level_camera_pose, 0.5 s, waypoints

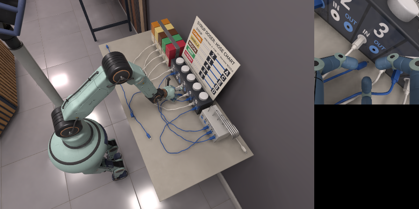R 134 1013 682, 65 57 50, 63 -2 -78, 33, tips 0 -24 133, 20 12 132, -22 12 132. Base. Camera 1086, 0 87 49, 100 1 0
R533753420565557550563498422033t500500500i500500500m500500500 B500500500

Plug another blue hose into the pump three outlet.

R526749417561573532568473432033
